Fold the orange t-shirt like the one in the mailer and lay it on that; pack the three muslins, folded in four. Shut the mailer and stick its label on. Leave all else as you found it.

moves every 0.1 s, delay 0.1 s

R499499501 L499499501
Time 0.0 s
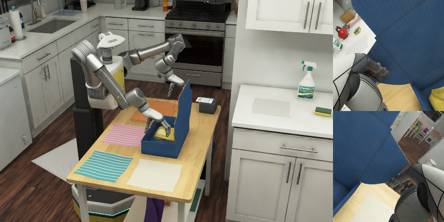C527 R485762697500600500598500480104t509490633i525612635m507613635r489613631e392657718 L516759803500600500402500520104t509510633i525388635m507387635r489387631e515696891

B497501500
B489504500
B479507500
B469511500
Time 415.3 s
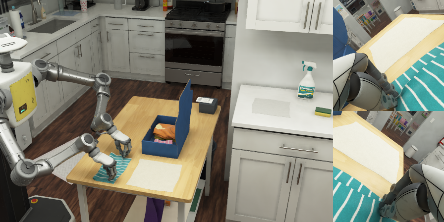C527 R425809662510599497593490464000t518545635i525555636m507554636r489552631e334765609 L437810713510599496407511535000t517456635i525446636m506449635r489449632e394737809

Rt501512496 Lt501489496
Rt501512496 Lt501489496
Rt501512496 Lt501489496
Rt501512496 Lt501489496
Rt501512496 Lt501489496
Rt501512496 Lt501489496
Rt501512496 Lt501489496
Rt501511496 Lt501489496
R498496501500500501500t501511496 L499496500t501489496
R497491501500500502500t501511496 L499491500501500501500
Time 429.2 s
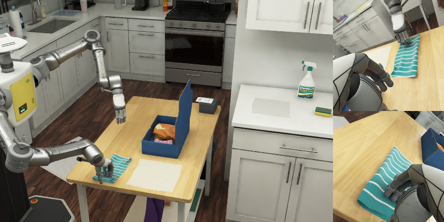C527 R415810659499600497531503595047t513519634i525582635m506582635r489583631e339733592 L427771751500600500469500595044t514479634i525419635m507419635r489419631e379676839

hold
R498501497501500500500
R497501493502500499500m500501500
R495501489503500499500
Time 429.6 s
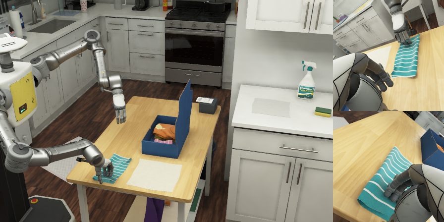C527 R415810658500600499531501595048t513519634i525583636m506583635r489583631e338733591 L427771751500600500469500595044t514479634i525419635m507419635r489419631e379676839

R494501487504500499500
R495502488505500499500
R496502489506500498500i500499500
R496502490509500497500e489507495
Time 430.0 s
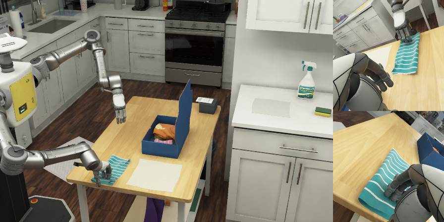C527 R413811654502600506531493595049t513519634i525583636m506584635r489583631e333735588 L427771751500600500469500595044t514479634i525419635m507419635r489419631e379676839

R496503491511500496500
R496503491512500496500
R496503491513500496500m500499501
R497503493513500496500
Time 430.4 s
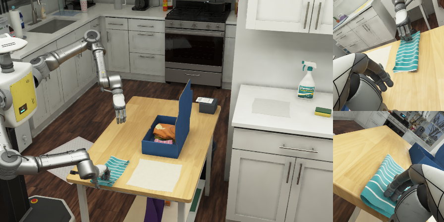C527 R412812651508597523530475592048t513519634i525582636m506583635r489583631e327740586 L427771751500600500469500595044t514479634i525419635m507419635r489419631e379676839

R497503494513500496500m500499500
R497504495513500496500
R497504495513500496500
R498504496512500496500
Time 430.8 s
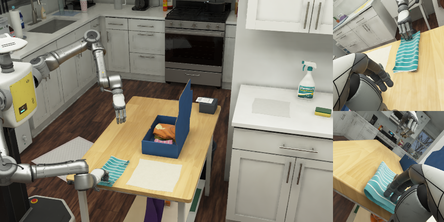C527 R412814649513590541528457586048t513519634i525582636m506582636r489583631e321750588 L427771751500600500469500595044t514479634i525419635m507419635r489419631e379676839

R498504497510500497500
R499504499508500497500
R499503499506500498500
R499501500504500499500
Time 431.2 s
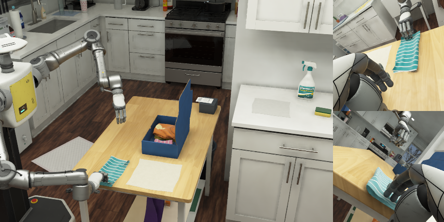C527 R412815649517583552525445579048t513519634i525582636m507583635r489583631e319756591 L427771751500600500469500595044t514479634i525419635m507419635r489419631e379676839

R499500500
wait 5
R499500501
hold
hold
hold
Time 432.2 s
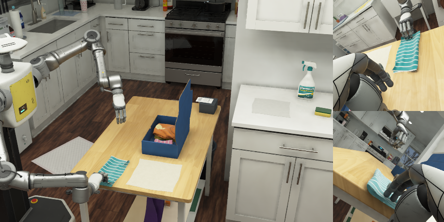C527 R411815649517583554525444579048t513519634i525582636m506583635r489583631e319757592 L427771751500600500469500595044t514479634i525419635m507419635r489419631e379676839

R500498501e504496500
R500496503
R500495504
R500496506
R501499506
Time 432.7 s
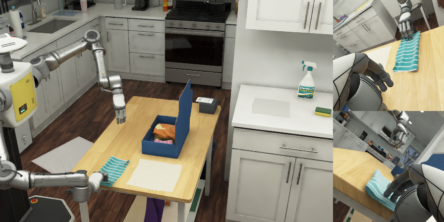C527 R412814650517583553525444579048t513519634i525582636m506582635r489583631e320756591 L427771751500600500469500595044t514479634i525419635m507419635r489419631e379676839

R501502506
R501504504
R500504502
hold
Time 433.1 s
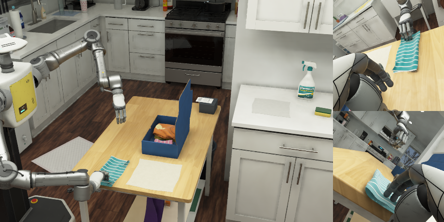C527 R413815652517583554525444579048t513519634i525583636m507583635r489583631e321757592 L427771751500600500469500595044t514479634i525419635m507419635r489419631e379676839

hold
hold
R498501498
R497501496
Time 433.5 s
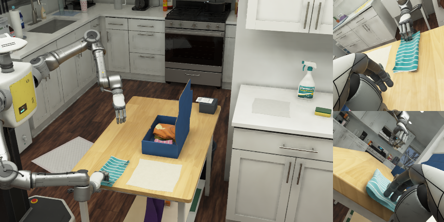C527 R412815651517582554525443578049t513519634i525583636m507584636r489583631e321757592 L427771751500600500469500595044t514479634i525419635m507419635r489419631e379676839

R497501495
R497501494
R497501494m500497499
R497500495m500496499
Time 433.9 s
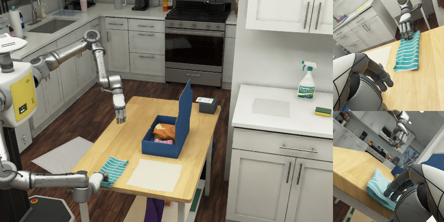C527 R412816649517582554525443578050t513519634i525584636m507585636r489583631e320757592 L427771751500600500469500595044t514479634i525419635m507419635r489419631e379676839

R498500496i500498499
Rm500496500
Ri500498500m500496500
Rm500495499
Rt500503499m500496499r500498500
R499500501t501506500i500496500m500494500r500495500
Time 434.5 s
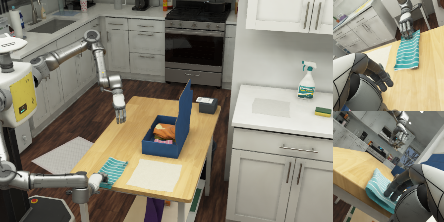C527 R412815648517582554525443579048t513519634i525583635m507584635r489583631e320757592 L427771751500600500469500595044t514479634i525419635m507419635r489419631e379676839

R499499502t501509500i500492500m500491500r500492500
R499498502t502510500i500490500m500489500r500490500
R499499501t502510500i500488500m500500499r500489500
R499499501t500499500i500493500m500498499r500497500
